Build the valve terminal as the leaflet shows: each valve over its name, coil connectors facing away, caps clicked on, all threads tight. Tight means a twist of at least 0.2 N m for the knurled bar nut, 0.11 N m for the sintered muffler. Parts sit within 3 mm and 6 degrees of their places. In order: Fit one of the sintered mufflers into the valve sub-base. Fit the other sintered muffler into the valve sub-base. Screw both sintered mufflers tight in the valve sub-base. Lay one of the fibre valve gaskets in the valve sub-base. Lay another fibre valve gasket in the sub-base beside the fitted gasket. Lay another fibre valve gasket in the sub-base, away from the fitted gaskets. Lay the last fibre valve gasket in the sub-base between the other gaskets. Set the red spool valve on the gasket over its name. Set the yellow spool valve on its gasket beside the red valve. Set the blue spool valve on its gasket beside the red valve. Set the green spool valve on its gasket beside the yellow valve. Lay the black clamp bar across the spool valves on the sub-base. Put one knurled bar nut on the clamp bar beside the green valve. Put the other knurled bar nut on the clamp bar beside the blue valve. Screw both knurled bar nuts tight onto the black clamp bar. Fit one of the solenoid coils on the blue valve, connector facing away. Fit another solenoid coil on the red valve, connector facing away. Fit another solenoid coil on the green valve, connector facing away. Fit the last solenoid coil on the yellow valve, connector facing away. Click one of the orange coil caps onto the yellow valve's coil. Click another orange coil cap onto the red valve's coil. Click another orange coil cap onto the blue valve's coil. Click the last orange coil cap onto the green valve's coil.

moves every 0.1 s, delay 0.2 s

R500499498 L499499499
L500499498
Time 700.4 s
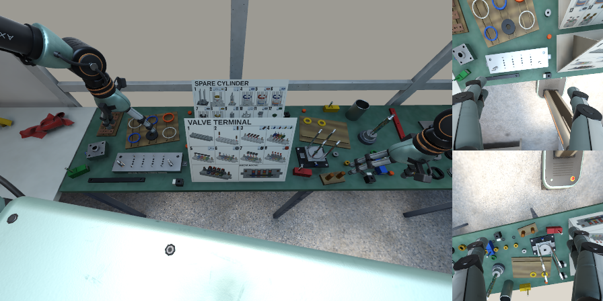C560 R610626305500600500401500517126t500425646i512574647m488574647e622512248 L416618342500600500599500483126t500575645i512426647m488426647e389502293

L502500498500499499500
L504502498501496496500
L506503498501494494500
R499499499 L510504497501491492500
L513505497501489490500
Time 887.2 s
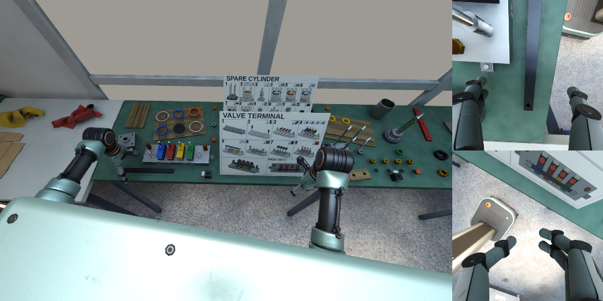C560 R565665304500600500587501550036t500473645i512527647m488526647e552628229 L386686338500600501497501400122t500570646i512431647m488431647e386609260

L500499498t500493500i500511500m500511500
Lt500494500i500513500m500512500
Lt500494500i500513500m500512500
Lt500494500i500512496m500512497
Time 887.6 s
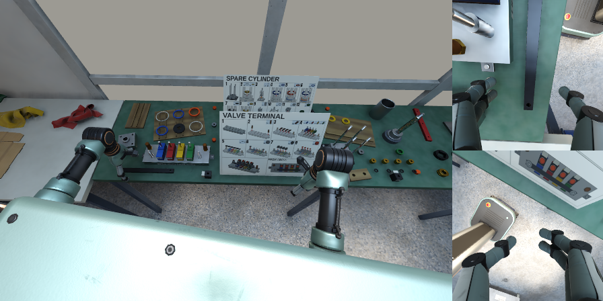C560 R565665304500600500587501550036t500473645i512527647m488526647e552628229 L386686338500600501497501400096t500559646i512445646m488445647e386609260

Lt500493500i500512490m500512491
Lt500492500i500513485m500513485
Lt500491497i500511488m500511487
Lt500490493i500510493m500510492
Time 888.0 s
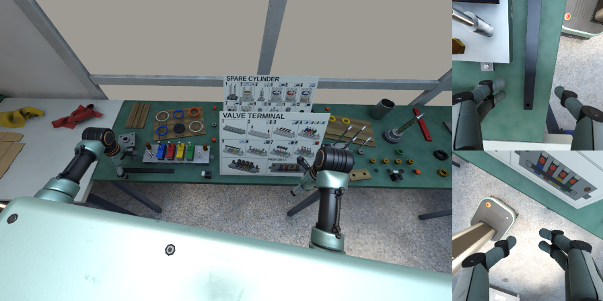C560 R565665304500600500587501550036t500473645i512527647m488526647e552628229 L386686338500600501497501400072t500551646i512462640m488462641e386609260

Lt500491490i500510498m500510498
Lt500487487i500505500m500506500
Lt500489490i500505500m500505500
Lt500491494
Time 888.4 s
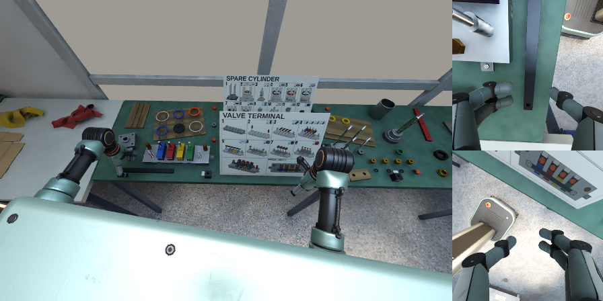C560 R565665304500600500587501550036t500473645i512527647m488526647e552628229 L386686338500600501497501400046t500538638i512475631m488475631e386609260

Lt500494498
Lt500495500
Lt500495500m500501500
hold
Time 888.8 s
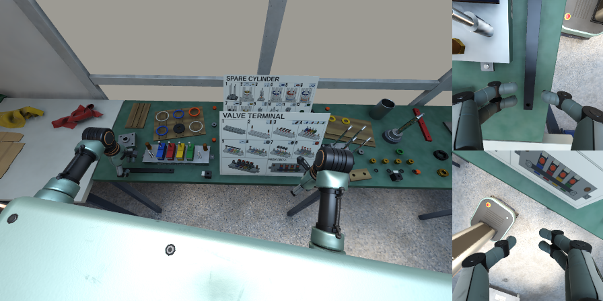C560 R565665304500600500587501550036t500473645i512527647m488526647e552628229 L386686338500600501497501400032t500527629i512478631m488478631e386609260

hold
hold
L502509498
L503518498
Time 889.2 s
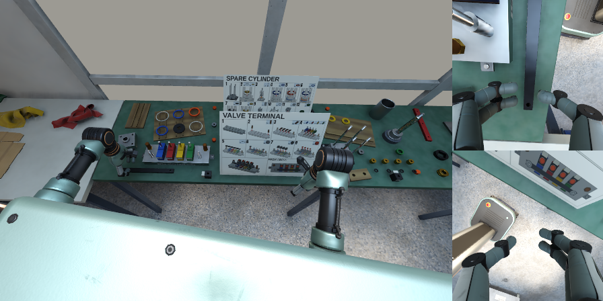C560 R565665304500600500587501550036t500473645i512527647m488526647e552628229 L386686338500600501497501400027t500523629i512478631m488478631e386609260

L502522498
L501520499t500497500i500504500m500504500
L501513499i500505500m500505500
L501506499t500497500i500505500m500505500
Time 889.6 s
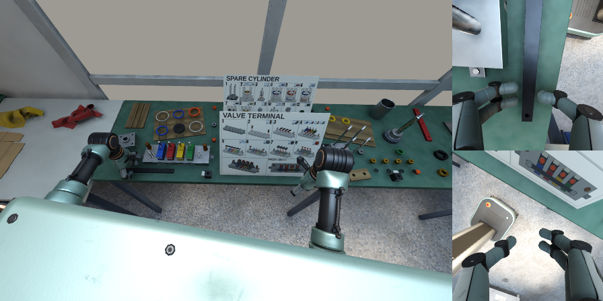C560 R565665304500600500587501550036t500473645i512527647m488526647e552628229 L387695338500600501497501400026t500522629i512479631m488479631e391612261

Lt500497500i500505500m500505500
Lt500502500i500505500m500505500
Li500505500m500505500
Lt500496498i500503498m500503498
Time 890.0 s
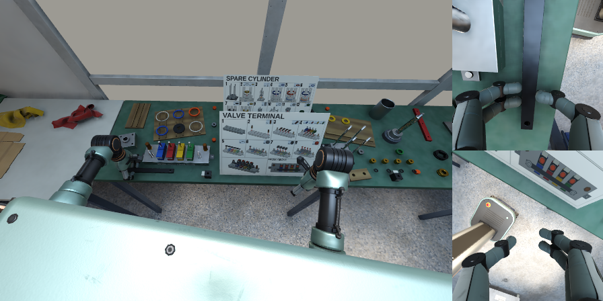C560 R565665304499600500587501550036t500473645i512527647m488526647e552628229 L387696338500600501497501400018t500520629i512485631m488485631e392613262

Lt500485493i500509495m500509495
Lt500477486i500515490m500515490
Lt500477485i500517489m500517489
Lt500476485i500519489m500519489
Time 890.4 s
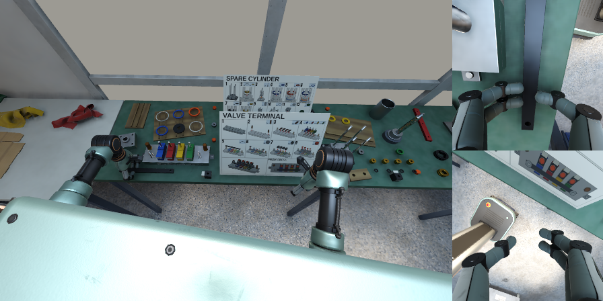C560 R565665304499600500587501550036t500473645i512527647m488526647e552628229 L387696338500600501497501400015t500518628i512487630m488487630e392613261

L499500499
L493499500t500477484m500520488
L485499502i500520488
L480499503
L480499503
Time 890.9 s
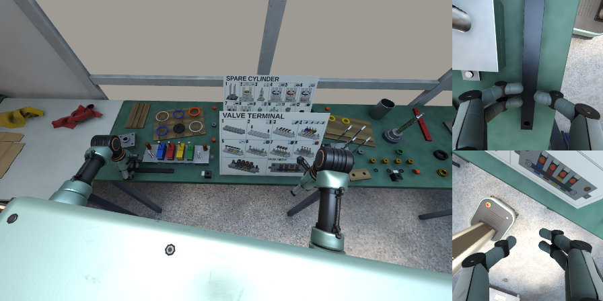C560 R565665304499600500587501550036t500473645i512527647m488526647e552628229 L385696338500600501497501400014t500517629i512486630m488486630e390612263

L479499503
L481499503
L489499501
hold
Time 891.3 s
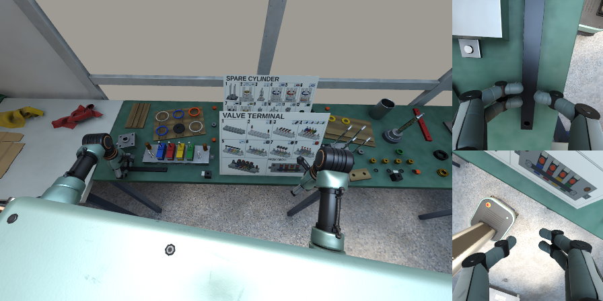C560 R565665304499600500587501550036t500473645i512527647m488526647e552628229 L377696340500600501497501400014t500517629i512486630m488486630e389610266

hold
L500499499
Lt500482488i500516491m500516491
Lt500493497i500506498m500506498
Lt500501500i500499500m500499500
Lt500502500i500498500m500498500
Lt500503500i500497500m500497500
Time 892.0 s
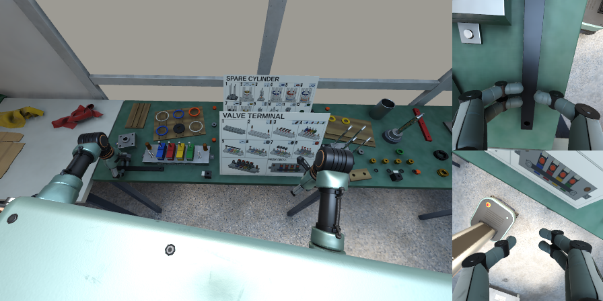C560 R565665304499600500587501550036t500473645i512527647m488526647e552628229 L375696340500600501497501400015t500518629i512486631m488486631e389609266

Lt500504500i500496500m500496500
Lt500505500i500493500m500493500
Li500493500m500493500
Li500494500m500494500
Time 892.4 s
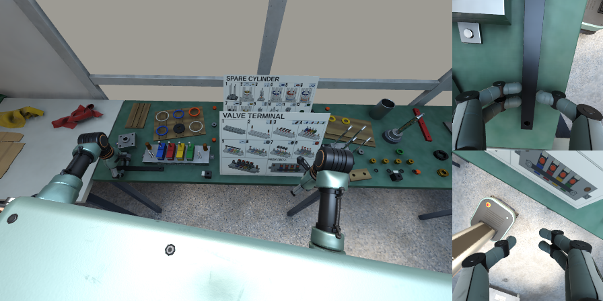C560 R565665304499600500587501550036t500473645i512527647m488526647e552628229 L375696340500600501497501400022t500522629i512483630m488483630e389609266

Lt500502501m500496500
Lt500501501
hold
L501497499t500497500m500501500
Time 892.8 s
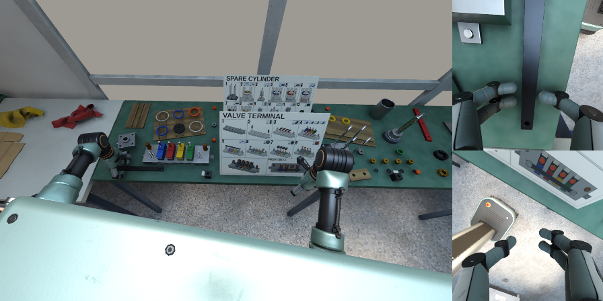C560 R565665304499600500587501550036t500473645i512527647m488526647e552628229 L375696340500600501497501400032t500525629i512476630m488476630e389609266

L503484499t500493498i500504499m500505499
L508470499t500499500i500501500m500501500
L529468498t500502501
L549474497
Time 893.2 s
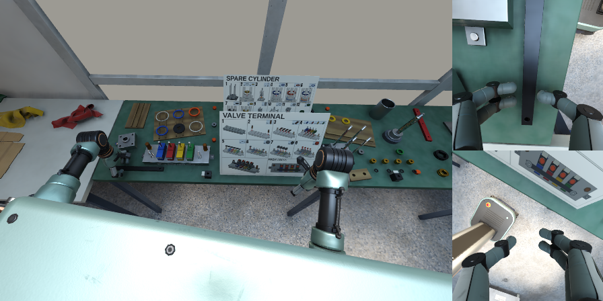C560 R565665304500600500587501550036t500473645i512527647m488526647e552628228 L376690340500600501497501400026t500521628i512478630m488478630e386608263

L551481497
L541486498
L523492499
L507497500
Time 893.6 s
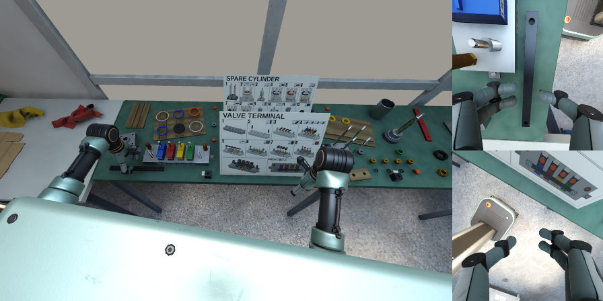C560 R565665304499600500587501550036t500473645i512527647m488526647e552628229 L395682339500600501497501400030t500524630i512477630m488477630e389611260

hold
hold
hold
hold
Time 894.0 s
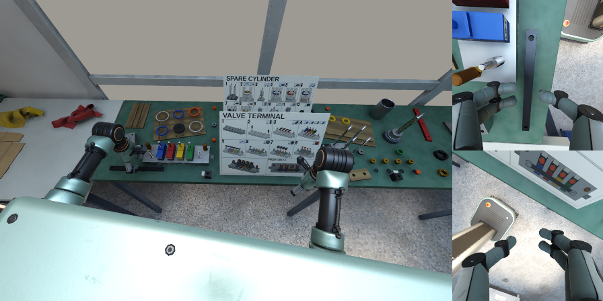C560 R565665304500600500587501550036t500473645i512527647m488526647e552628228 L397681339500600501497501400030t500524630i512477630m488477630e390612260

L495507499
L488516499
L485520499
L485521499
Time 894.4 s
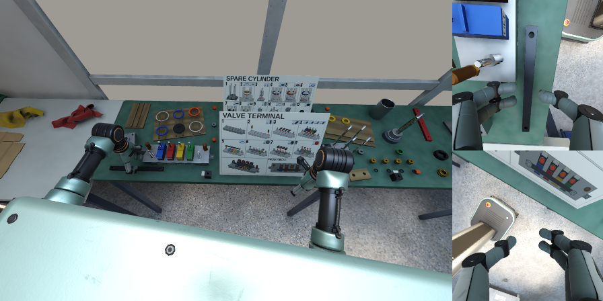C560 R565665304499600500587501550036t500473645i512527647m488526647e552628229 L394685339500600501497501400030t500524630i512477630m488477630e390612261

L490523499
L496522499t500496500i500504501m500504501
L500514499t500495500
L500505499i500505500m500505500
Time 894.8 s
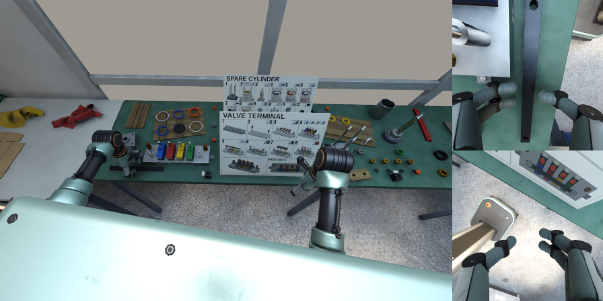C560 R565665304500600500587501550036t500473645i512527647m488526647e552628229 L390695339500600501497501400029t500523630i512478630m488477630e393614262

L500501499t500497500i500505500m500505500
Lt500502500i500505500m500505500
Lt500503500i500505500m500505500
Li500505500m500505500
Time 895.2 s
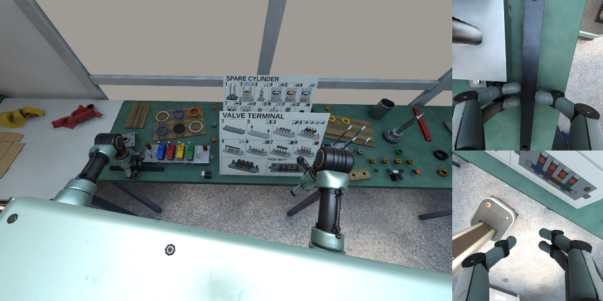C560 R565665304499600500587501550036t500473645i512527647m488526647e552628229 L389696340500600501497501400019t500519629i512484631m488483631e394614263

R500499498 Li500499500m500505500
R499499489 Lt500495498i500503498m500503498
R497499478 Lt500485492i500510494m500509494
R496499467 Lt500477486i500517489m500516489
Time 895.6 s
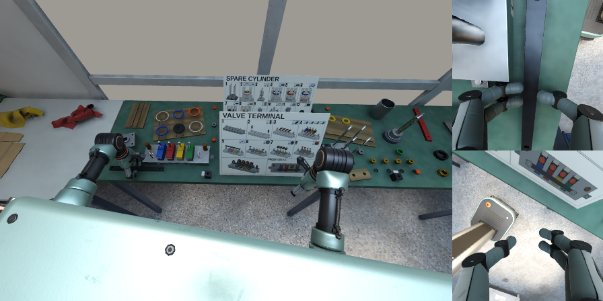C560 R565665302499600500587501550036t500473645i512527647m488526647e551628227 L389696340500600501497501400018t500521629i512486630m488487631e394614263

R495499462 L500498498t500477486i500518489m500518489
R496500467 L501489498500501500500i500520489m500519489
R497500475 L501479499500506500500t500477485m500520488
R499500485 L501468501500523501500i500520487
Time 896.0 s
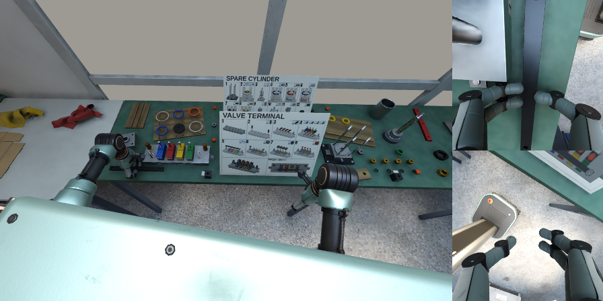C560 R563665289500600500587500550036t500473645i512527647m488526647e549627213 L390695339500600501497501400014t500518629i512487630m488487630e393614263

L502462500500541501500
L503460499500550500500
L503464498499551500500
L503469498499552501500
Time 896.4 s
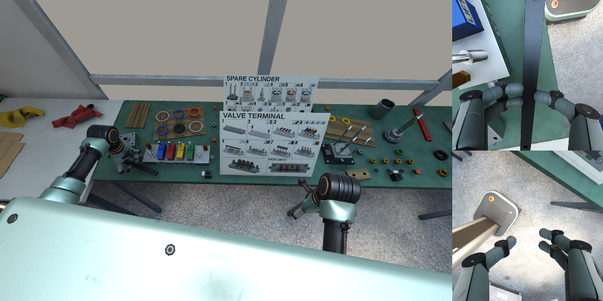C560 R562665285500600500587501550036t500473645i512527647m488526647e549626209 L390681339500600501448501415014t500518629i512487631m488487631e386609260

L504474497499552501500
L505478496499553500500
L506482496499553500500
L507485496499553500500
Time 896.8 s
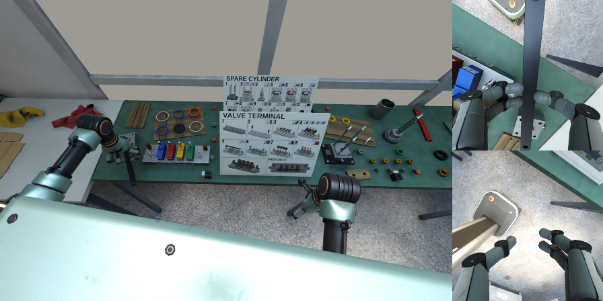C560 R563665285500600500587501550036t500473645i512527647m488526647e549626209 L391670339499600500403499476014t500518629i512487631m488487631e381604260

L506487495499552500500
L506489495500552500500
L507490495500553499500
L507492494499553499500
